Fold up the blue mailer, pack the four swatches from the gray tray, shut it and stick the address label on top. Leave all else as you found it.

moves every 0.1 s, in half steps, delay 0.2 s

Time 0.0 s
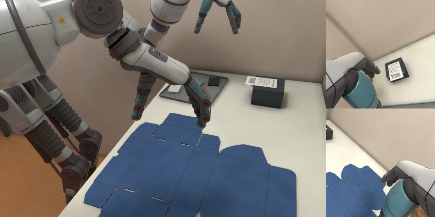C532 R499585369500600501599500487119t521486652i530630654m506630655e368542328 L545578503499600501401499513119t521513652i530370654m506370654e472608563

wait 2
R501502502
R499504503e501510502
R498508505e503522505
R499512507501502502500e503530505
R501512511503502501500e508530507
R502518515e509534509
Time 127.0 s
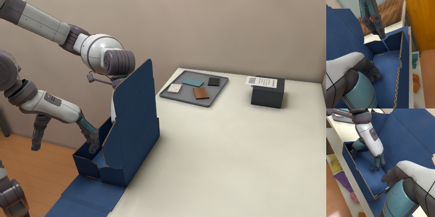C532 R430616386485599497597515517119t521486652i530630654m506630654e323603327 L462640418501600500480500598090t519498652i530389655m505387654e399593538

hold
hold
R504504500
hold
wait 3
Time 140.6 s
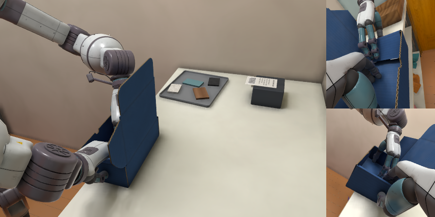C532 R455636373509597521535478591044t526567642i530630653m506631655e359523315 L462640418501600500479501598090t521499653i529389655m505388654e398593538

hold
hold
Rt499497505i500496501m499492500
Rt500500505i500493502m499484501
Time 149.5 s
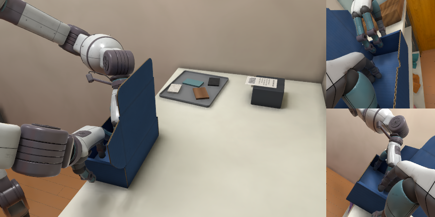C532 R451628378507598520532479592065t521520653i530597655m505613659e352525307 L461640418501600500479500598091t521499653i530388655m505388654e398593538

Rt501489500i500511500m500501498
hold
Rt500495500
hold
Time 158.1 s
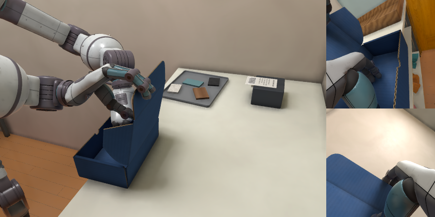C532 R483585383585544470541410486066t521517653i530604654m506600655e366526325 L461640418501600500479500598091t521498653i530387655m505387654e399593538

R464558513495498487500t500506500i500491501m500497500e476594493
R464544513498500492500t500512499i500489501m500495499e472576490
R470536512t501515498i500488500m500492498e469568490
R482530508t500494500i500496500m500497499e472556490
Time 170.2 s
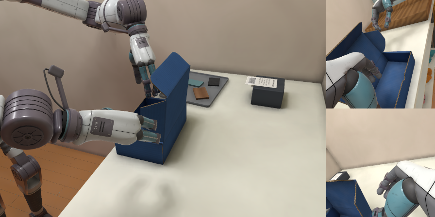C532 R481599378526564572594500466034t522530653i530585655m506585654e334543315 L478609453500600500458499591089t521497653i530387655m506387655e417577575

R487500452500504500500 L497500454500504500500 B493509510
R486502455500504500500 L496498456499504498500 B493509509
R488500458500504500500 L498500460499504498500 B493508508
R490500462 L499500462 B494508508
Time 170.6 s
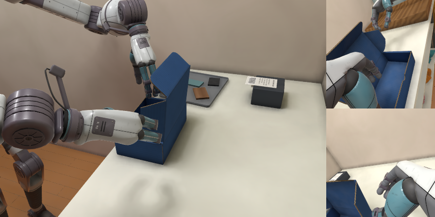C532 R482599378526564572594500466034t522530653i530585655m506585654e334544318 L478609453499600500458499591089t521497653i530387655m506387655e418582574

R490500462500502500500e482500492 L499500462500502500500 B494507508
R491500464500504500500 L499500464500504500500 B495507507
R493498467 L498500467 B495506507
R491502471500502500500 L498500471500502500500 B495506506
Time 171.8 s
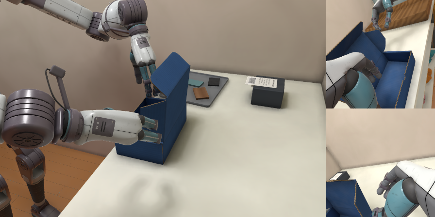C532 R482599378526564572594500466034t522530653i530585655m506585654e331547325 L478609453500600500458500591089t521497653i530387655m506387655e419589573

hold
hold
hold
hold
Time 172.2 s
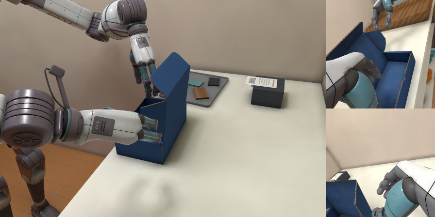C532 R482599378526564572594500466034t522530653i530585655m506585654e331547326 L478609453500600500457500590089t521497653i530387655m506387655e419589572

Le497508495
Le487528480
Le479546466
Le475550459
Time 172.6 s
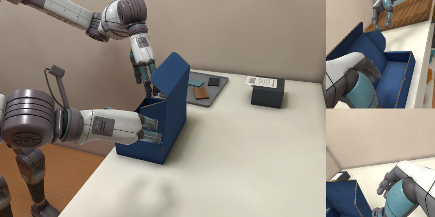C532 R482599378526564572594500467034t522530653i530585655m506585654e331547326 L478609453500600500457500590089t521497653i530387655m506387655e419590572

Le476550456
Le476548452
Le475548450
Le479538454
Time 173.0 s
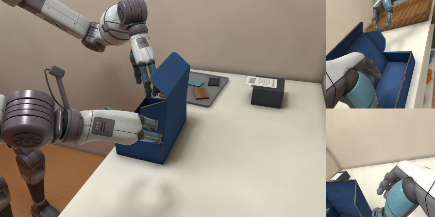C532 R482599378526564572594500466034t522530653i530585655m506585654e331547326 L478609453500600499457500590089t521497653i530387655m506387655e414600564

L500502500
hold
hold
hold
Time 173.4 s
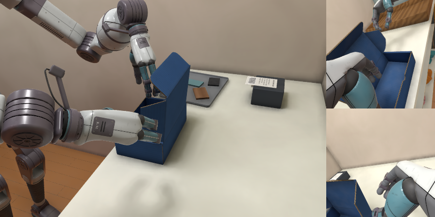C532 R482599378526564572594500466034t522530653i530585655m506585654e331547326 L478609453499600499457500590089t521497653i530387655m506387655e409608556

Li500499500
Lt500503500i499496500m500512497
Lt500509501i496490500m501534484
Lt500513500i493487499m502553457
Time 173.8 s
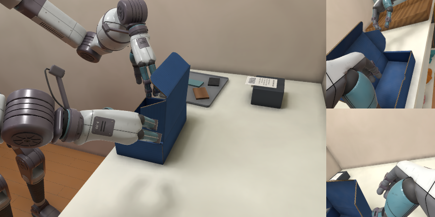C532 R482599378526564572594500466034t522530653i530585655m506585654e331547326 L478609453500600500457500590089t521497653i530387655m506387655e410608556

Lt500513499i493489498m502541449
Lt500508498i496494498m502522457
hold
hold
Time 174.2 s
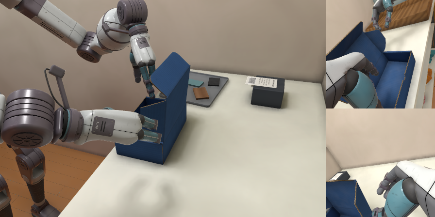C532 R482599378526564572594500467034t522530653i530585655m506585654e331547326 L478609453500600500457500590084t521511653i522372653m508442607e410608556

Lm500501497
hold
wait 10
L500500509500492500500t500492502i499503501
L501502518500482500500t500489502i499507501
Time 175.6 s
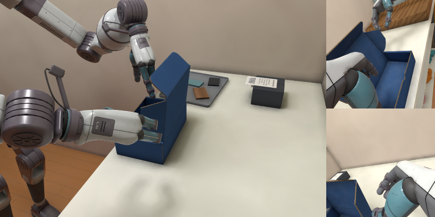C532 R482599378526564572594500467034t522530653i530585655m506585654e331547326 L478609453500600500457500590084t521514652i522374654m508446593e410608556

L500504530500474500500t500487501i500509500
L501508536500468500500t500488500i500509500e469518515
L502508540500464500500t500490500i500506499
L502510540500464500500t500491500i500506499
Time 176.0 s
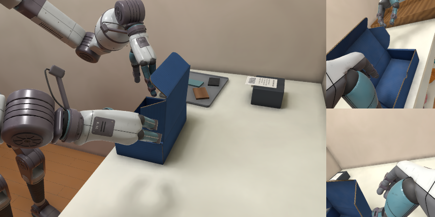C532 R482599378526564572594500467034t522530653i530585655m506585654e331547326 L478610455500600500449500586072t521505654i521380656m508446593e407609558

L503508539502464499500t500491499i500508500
L505508538502464499500t500491494i500510496
L515510540500464500500t500494497i500503500
L528508542500466500500t500488501i501513500m500500497
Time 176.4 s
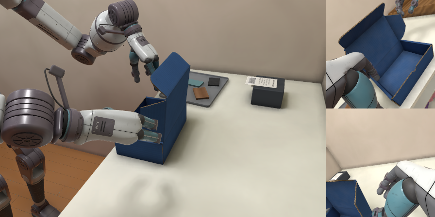C532 R482599378526564572594500466034t522530653i530585655m506585654e331547326 L479612465500600499426500568052t521491653i521391655m508446593e400613561

L550506545502466499500t500503503i500502496m500500501
L574502546502466499500t500501497m500500501
L588500547502468499500t501497499i500502499m500500501
L593502549502470499500t501484499i502514499m500500496
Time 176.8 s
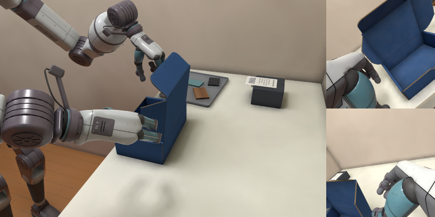C532 R482599378526564572594500466034t522530653i530585655m506585654e331547326 L485613474500600499411500546036t521481652i522403653m508446591e397614562

L596500550502470499500t500502499i500499499m501500500
L597500547500468500500t500501499i500497502
L597498547502468499500t500496498i500502502m500500498
L595502548502470499500t501485496i502515498
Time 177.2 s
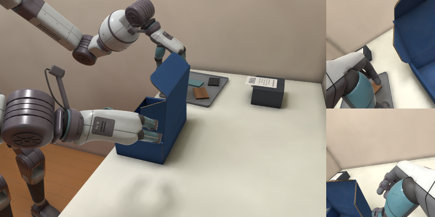C532 R482599378526564572594500466034t522530653i530585655m506585654e331547326 L505613484499600500403500524027t523475651i523410650m508446590e404612558

L591514545501470497500t501486495i502514496m500500496
L581530540501474497500t501491496i501508497m500500496
L552544524501484497500t500498498i500501499m500500496
L522550511t500502500i500499500m500500496
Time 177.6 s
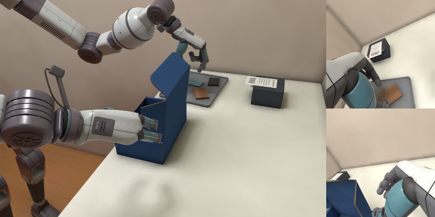C532 R482599378526564572594500466034t522530653i530585655m506585654e331547326 L525614495499600499400499501016t523467647i524417649m509446589e412607552

L504534503i500497500m500500496
L500510500501500497500t500503501m500500496
Lm500500496
Lt499502500i499498500m500499497
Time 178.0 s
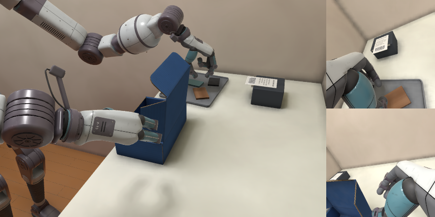C532 R482599378526564572594500466034t522530653i530585655m506585654e331547326 L532623498500600500400499494014t523466645i524417648m509446584e412608550

Li499498501m500499498
Lt500502500
R499498498 L499500498m500499499
hold
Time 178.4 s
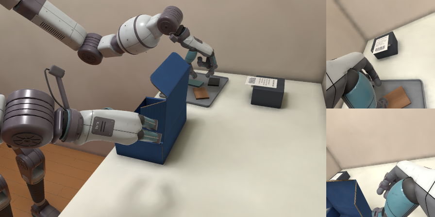C532 R482599378526564572594500466034t522530653i530585655m506585654e331547326 L532623498500600500400500493019t522468646i523414649m509445579e412608550

Lt500499500i500501500
Lt500499500
hold
hold
L500514500
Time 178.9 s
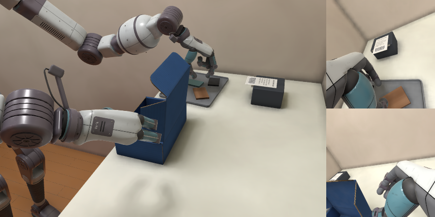C532 R482599378526564572594500466034t522530653i530585655m506585654e331547325 L532623498500600500400500493019t523469646i523414649m509444578e412608550

L500528500
L499544498
L501550497
L499550498
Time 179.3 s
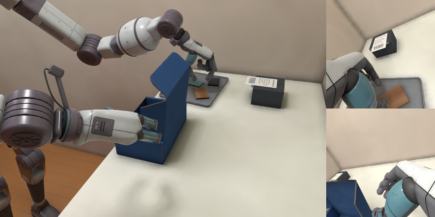C532 R482599378526564572594500466034t522530653i530585655m506585654e331547325 L532626498500600500400500493019t523468646i523414649m509444578e411609550

L500542500
L500536500
L500530500
L500524500
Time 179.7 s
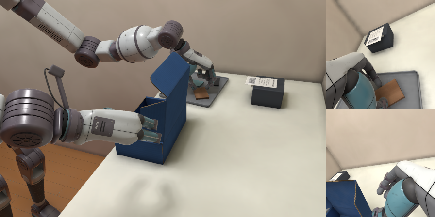C532 R482599378526564572594500466034t522530653i530585655m506585654e331547325 L532637497500600500400500493019t523468646i523414649m509444578e408611549

L498522501501500502500
R502502499 L498522501t500501500
Li500498501
Lt500502501
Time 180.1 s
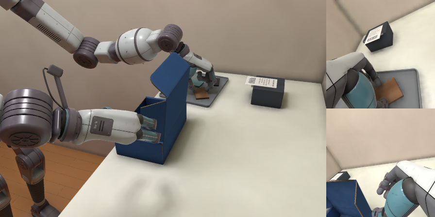C532 R481599378526564572594499467034t522530653i530585655m506585654e331547326 L532639498501600500400501493018t523468646i523415648m509444578e407612549

hold
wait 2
R506500499 Li499497501
hold
R507502501
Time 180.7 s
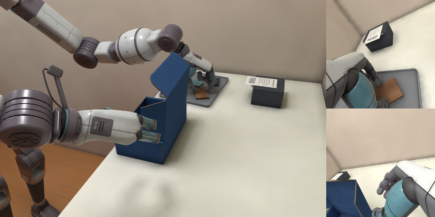C532 R481599378526564572594500467034t522530653i530585655m506585654e331547326 L532639498501600500400501493018t523468646i524415648m509444578e407612549

hold
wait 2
L499508498
L499492498
L500478500t500502500
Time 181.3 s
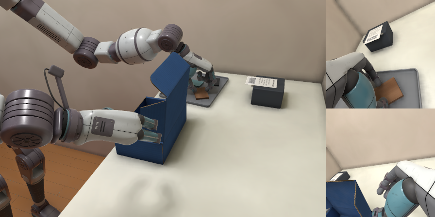C532 R482599378526564572594500467034t522530653i530585655m506585654e332547326 L532639498501600500400501494018t523468646i523415648m509444578e407612549

R500498500 L501468502
L498476501t500500499i500501500
Lt500499500i500502500
hold
